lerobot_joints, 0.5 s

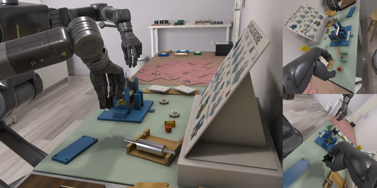R joints 81 54 -65 87 114 -82 -62, 497 -229 132, 0 4 -100, -6 100 4, 14, tips 15 34 124, 22 63 126, 4 64 125, -13 69 121, -28 59 109. L joints 106 74 -100 125 91 -51 1, 421 223 123, 0 0 -100, -65 76 0, 39, tips 15 -20 124, 24 -73 125, 6 -74 125, -10 -40 66, -22 -39 59. Torso joints 205. Base. Camera 805 -881 402, -27 90 -34, 96 27 -5
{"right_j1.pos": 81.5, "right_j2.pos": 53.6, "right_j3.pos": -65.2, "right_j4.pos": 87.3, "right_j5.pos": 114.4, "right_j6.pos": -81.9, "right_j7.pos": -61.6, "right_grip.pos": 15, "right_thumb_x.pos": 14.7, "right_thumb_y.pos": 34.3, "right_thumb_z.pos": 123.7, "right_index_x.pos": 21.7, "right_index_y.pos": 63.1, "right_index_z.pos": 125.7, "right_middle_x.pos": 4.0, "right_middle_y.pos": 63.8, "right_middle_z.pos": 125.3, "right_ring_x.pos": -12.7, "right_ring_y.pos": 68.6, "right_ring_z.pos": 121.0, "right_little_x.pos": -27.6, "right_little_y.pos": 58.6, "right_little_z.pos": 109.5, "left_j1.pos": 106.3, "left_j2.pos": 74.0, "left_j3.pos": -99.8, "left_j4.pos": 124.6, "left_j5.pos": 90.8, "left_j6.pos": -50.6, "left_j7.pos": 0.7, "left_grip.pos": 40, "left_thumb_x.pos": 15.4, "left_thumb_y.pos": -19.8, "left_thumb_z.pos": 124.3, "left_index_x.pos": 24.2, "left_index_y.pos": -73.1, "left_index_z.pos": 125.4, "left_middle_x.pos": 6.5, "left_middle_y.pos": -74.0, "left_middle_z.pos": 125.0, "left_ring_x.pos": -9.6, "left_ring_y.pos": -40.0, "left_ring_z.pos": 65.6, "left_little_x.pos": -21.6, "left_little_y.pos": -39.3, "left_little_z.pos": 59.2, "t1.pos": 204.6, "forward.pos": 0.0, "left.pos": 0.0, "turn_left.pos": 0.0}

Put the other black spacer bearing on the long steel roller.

{"right_j1.pos": 88.8, "right_j2.pos": 44.3, "right_j3.pos": -67.3, "right_j4.pos": 94.2, "right_j5.pos": 111.3, "right_j6.pos": -77.1, "right_j7.pos": -42.4, "right_grip.pos": 0, "right_thumb_x.pos": 17.0, "right_thumb_y.pos": 55.1, "right_thumb_z.pos": 116.0, "right_index_x.pos": 20.9, "right_index_y.pos": 50.8, "right_index_z.pos": 121.7, "right_middle_x.pos": 4.3, "right_middle_y.pos": 56.5, "right_middle_z.pos": 122.4, "right_ring_x.pos": -12.7, "right_ring_y.pos": 68.7, "right_ring_z.pos": 120.9, "right_little_x.pos": -27.5, "right_little_y.pos": 58.5, "right_little_z.pos": 109.5, "left_j1.pos": 106.4, "left_j2.pos": 74.1, "left_j3.pos": -99.8, "left_j4.pos": 124.6, "left_j5.pos": 90.9, "left_j6.pos": -50.6, "left_j7.pos": 0.7, "left_grip.pos": 40, "left_thumb_x.pos": 15.3, "left_thumb_y.pos": -19.9, "left_thumb_z.pos": 124.3, "left_index_x.pos": 24.2, "left_index_y.pos": -73.0, "left_index_z.pos": 125.4, "left_middle_x.pos": 6.5, "left_middle_y.pos": -73.8, "left_middle_z.pos": 125.0, "left_ring_x.pos": -9.6, "left_ring_y.pos": -40.0, "left_ring_z.pos": 65.7, "left_little_x.pos": -21.3, "left_little_y.pos": -38.7, "left_little_z.pos": 58.5, "t1.pos": 204.4, "forward.pos": -0.1, "left.pos": 0.0, "turn_left.pos": 0.0}
